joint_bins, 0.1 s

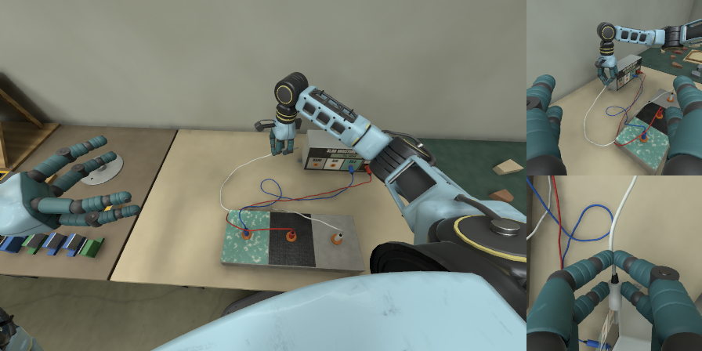R joints 54 39 -48 86 64 -100 39, 533 -233 163, 1 8 -100, 100 -9 0, 0, tips 19 -6 131, 19 5 132, -19 13 130, -19 -11 130. L joints 4 20 22 139 -80 86 -124, 373 140 401, 30 -94 -15, -95 -30 -4, 112, tips 19 66 131, 19 -66 131, -19 -66 131, -19 66 131. Torso joints 781. Base. Camera 122 -25 651, 55 -20 -81, -34 -94 0

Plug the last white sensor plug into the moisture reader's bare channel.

125 136 130 135 133 127 114 1 128 128 128 128 128 128 128 128 128 128 128 128 128 128 128 128 128 128 128 255 128 128 128 128 128 128 128 128 128 128 128 128 128 128 128 128
